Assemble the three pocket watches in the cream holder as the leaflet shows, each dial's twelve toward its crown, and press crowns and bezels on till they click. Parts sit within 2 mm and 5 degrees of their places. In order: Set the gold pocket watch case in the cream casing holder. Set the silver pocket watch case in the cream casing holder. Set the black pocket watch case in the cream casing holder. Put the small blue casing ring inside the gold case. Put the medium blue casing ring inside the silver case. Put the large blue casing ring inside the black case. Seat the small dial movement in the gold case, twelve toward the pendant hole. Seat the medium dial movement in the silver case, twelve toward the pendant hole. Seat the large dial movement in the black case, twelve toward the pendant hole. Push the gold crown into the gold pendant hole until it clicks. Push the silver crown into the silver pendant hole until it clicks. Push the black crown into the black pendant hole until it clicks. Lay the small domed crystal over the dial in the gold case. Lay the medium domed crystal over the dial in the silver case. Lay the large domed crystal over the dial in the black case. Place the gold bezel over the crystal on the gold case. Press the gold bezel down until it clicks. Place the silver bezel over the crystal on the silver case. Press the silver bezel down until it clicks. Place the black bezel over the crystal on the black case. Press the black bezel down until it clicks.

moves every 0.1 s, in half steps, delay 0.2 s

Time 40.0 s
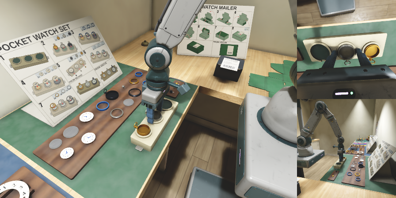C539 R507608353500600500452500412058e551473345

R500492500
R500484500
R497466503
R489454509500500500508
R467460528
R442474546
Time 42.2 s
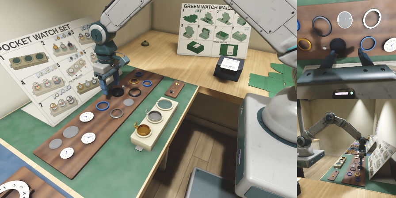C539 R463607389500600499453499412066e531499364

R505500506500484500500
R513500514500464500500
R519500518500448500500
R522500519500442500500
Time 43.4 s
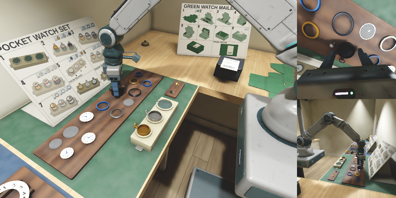C539 R468612394500600499503499400066e535500372

R500502500500500500484
hold
hold
hold
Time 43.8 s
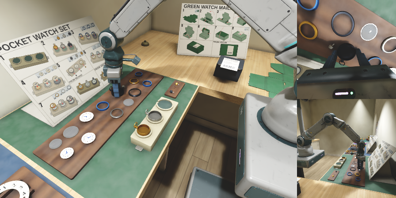C539 R468614394500600499503499400055e534501372

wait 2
R500490500
R500478500
R504450498
R515430493
R541430479500502500500e547436487
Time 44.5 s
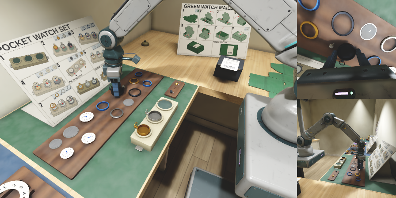C539 R468612394500600499503499400055e535500372

R568446467
R590468457500502500500
R602486449
R607498446499504498500
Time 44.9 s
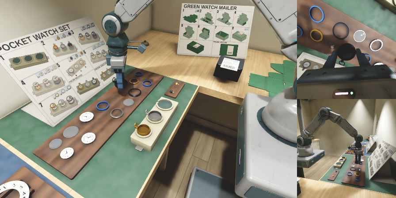C539 R476599391500600499502499400055e543488369

R608500448
R606500449499504498500
R604498448
R589502455500502500500
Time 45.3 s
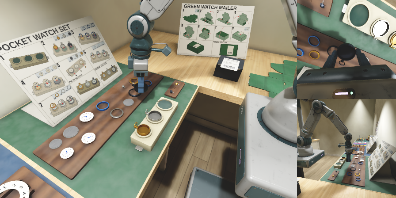C539 R497598380500600499500499400055e555475362

R570510466
R540520482499502498500
R516526493
R501522497
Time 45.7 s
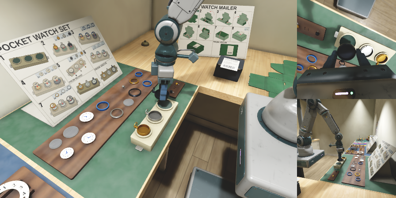C539 R514598371499600500499500400055e565468355

R499514498
R500506500
hold
hold
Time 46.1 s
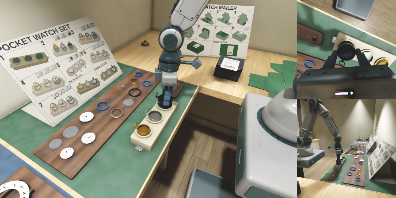C539 R518603369500600499498499400055e562469356

hold
R500506500
R498514501
R498520501
R500518500
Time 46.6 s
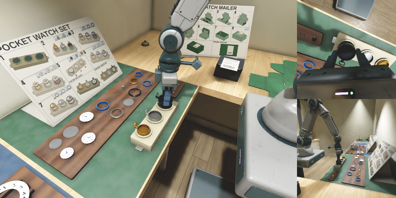C539 R518604369500600499498499400055e562470357

R500514500501500502500
R500510500
R500508500
R500504500500500500510
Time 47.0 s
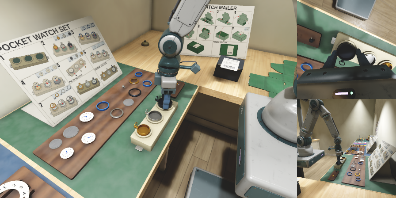C539 R518607369500600499498499400055e559472358

R500502500500500500509
hold
hold
R500498500
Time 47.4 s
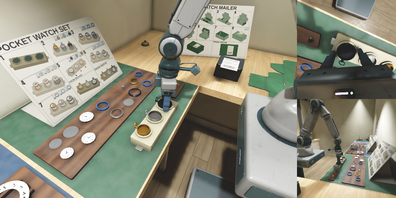C539 R518609369500600500498500400064e558472358

hold
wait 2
R500494500
R500484500
R500466504
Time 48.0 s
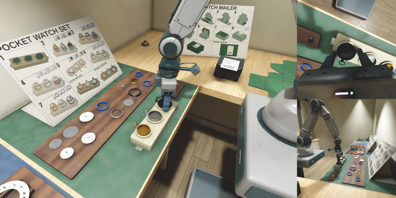C539 R518608369500600500498500400064e558472358

R495454513500502500484
R483458541500510500500
R470474569498516501500
R459490593498520501500
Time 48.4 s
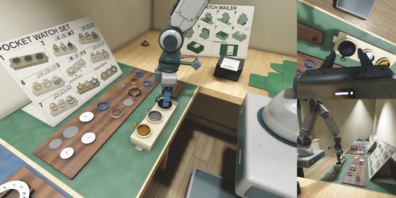C539 R517602371500600500498500400059e563469357

R455496604500522500500
R454500607500522500500
R454500607500522500500
R454502607500522500500
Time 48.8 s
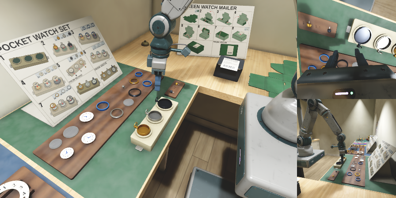C539 R510599388499600499485499401048e562473364

R454500607502524499500
R452500608502524499500
R454500607500522500500
R459506598501520502500
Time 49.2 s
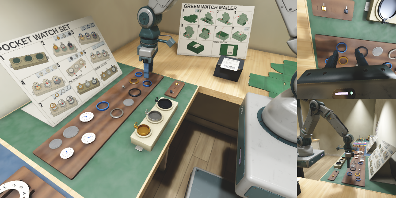C539 R502599407500600499471498404048e556482374

R463514583501518502500
R476528553501512502500
R487538526
R497532508
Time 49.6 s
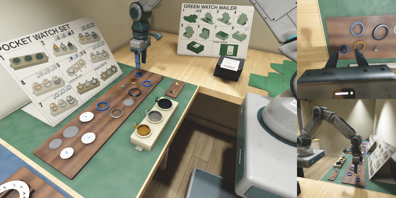C539 R492600430500600499455499411048e550494383

R498520501502500499500
hold
R500504500
hold
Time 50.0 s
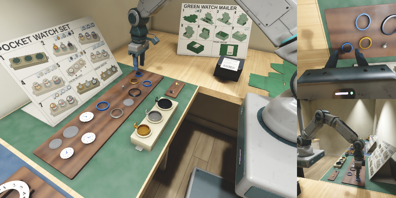C539 R490606433499600499453499412048e547500386

hold
hold
R498510496
R498520496
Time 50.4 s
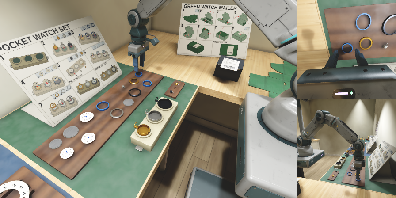C539 R490607434500600499453499412048e547500386

R498528496500498500500
R497530499
R497526499
R499518498
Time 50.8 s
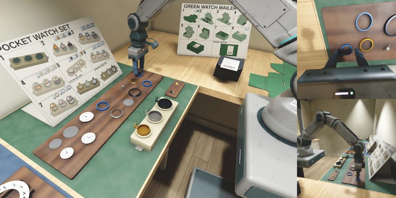C539 R490611433500600499453499412048e546501387

R500508500
hold
hold
R500500500500500500486
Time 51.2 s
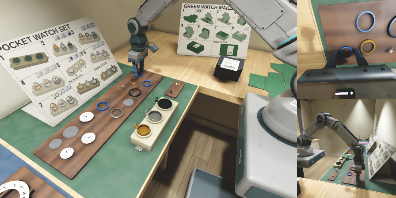C539 R490614433500600499454499411048e545504388

hold
hold
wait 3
R500490500
R502478499
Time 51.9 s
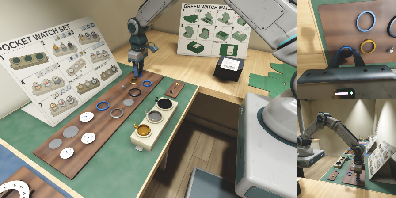C539 R490614433500600499454499411037e545504388

R502452495
R502432486
R501430460
R505444429
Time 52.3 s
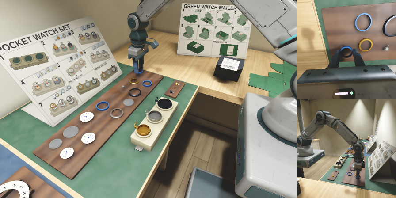C539 R490608432500600499454499411037e546501386

R508468406
R509486395
R509498390498502501500
R509500390
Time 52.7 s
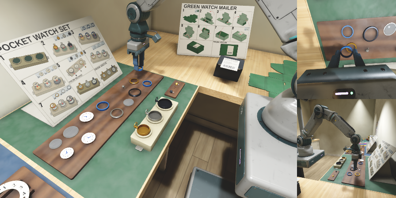C539 R491598417499600500454499411037e549489377

R510500392
R509500390
R509500390
R509500390
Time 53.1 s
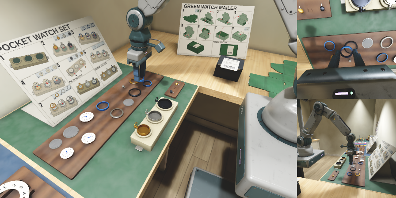C539 R493598395499600499453499412037e551480366

R509500390499502498500
R509500390e507482453
R507500391
R508498393
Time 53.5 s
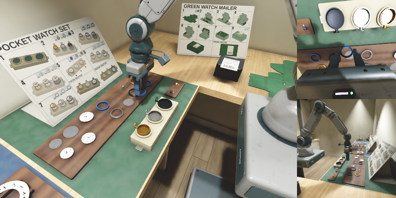C539 R494598375499600499452499412037e551475354

R509498390
R508500393
R509504408
R505508429500502500500
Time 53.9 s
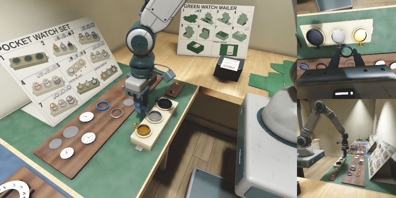C539 R496598349500600499452499412037e553472344

R503514459
R501520484
R500518500
R501510502
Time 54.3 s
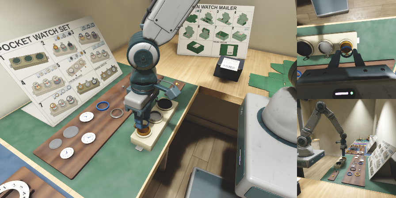C539 R497600336500600500451500413037e552471337

R500504500
hold
hold
hold
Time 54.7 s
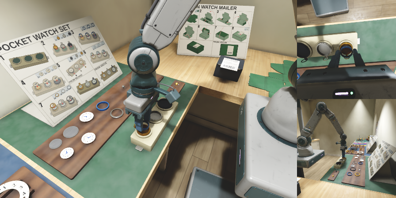C539 R497602336500600499451500413037e550472337

hold
R501506502505500511500
R501514502511500519500
R504514498509500516500
R501512497503500507500
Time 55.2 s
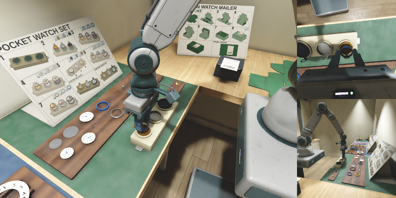C539 R497603337498600501451499413037e550472336

R501510502
R503506501
R502504499498500495500
R499504498495500489500
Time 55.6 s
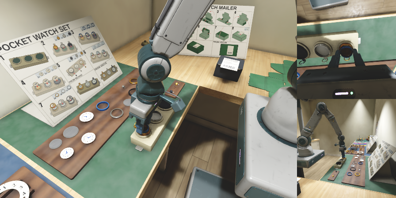C539 R497605337490599505451499413037e550472333

R498506501492500488500
R498506501493500490500
R500504500495500494500
R500502500498500496507
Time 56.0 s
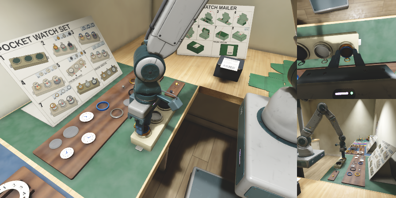C539 R498606336496600502451499413037e548474336

hold
R500500500
hold
hold
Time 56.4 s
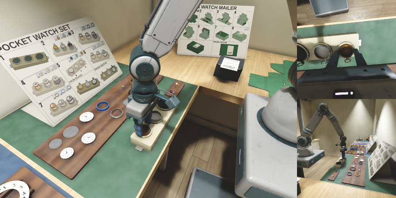C539 R498607337499600500451499413044e547475337

R500494500
R500486500
R500472504
R501462513500500500510
R503466540
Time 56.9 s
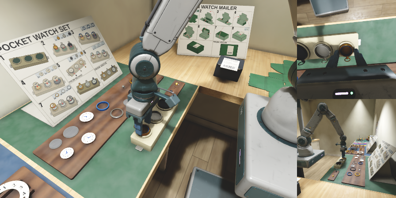C539 R498605337499600500451499413044e548474337

R503478569
R501490594
R502496605
R505500608
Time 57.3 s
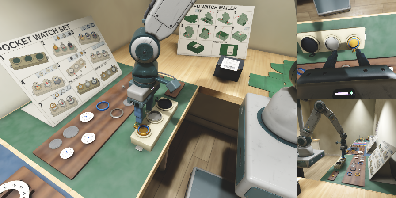C539 R498599346499600500451499413054e553471340

R506500609500498500500
R504502610
R503502608
R503500608
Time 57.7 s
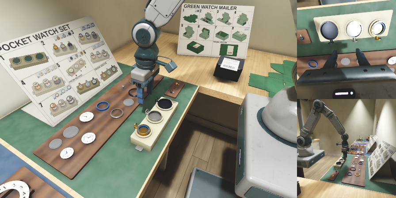C539 R499599369499600499452499412054e554473351

R503500608
R503500608
R504502606
R503506598
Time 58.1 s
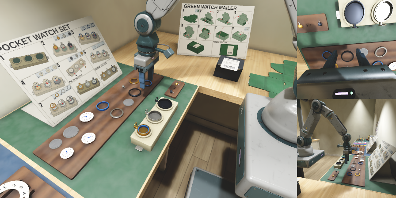C539 R500599391499600499452499412054e555476362

R503514584
R501528555
R501538526
R501532506
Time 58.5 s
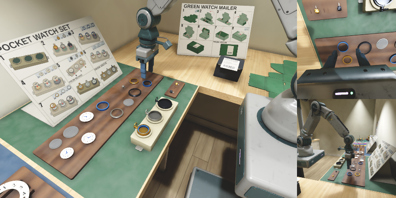C539 R500601410499600499452498412054e555482373

R498520501
R499508498500498500500
hold
R500500500
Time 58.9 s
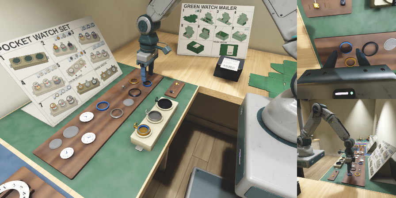C539 R500607412499600499452499412054e552486376

hold
hold
R500508500
R503520501
R503528501500498500500
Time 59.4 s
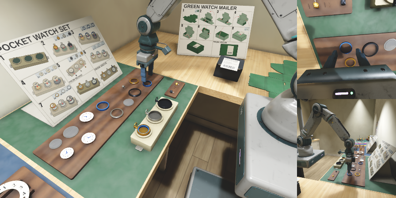C539 R500607412499600499453499412054e552486376

R501530502
R500526500
R500518500502500499500
R500508500
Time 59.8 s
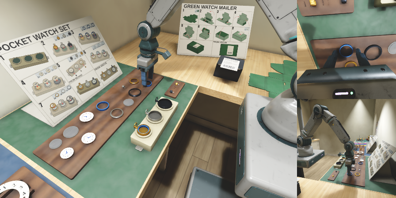C539 R501613412499600499453498411054e550489378

R500504500
hold
hold
R500500500500500500486
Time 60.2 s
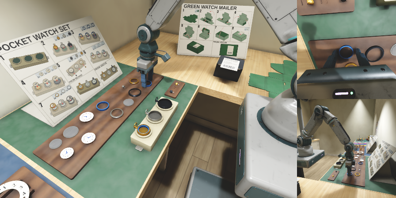C539 R500614412499600500453499411054e549490378

hold
hold
hold
hold
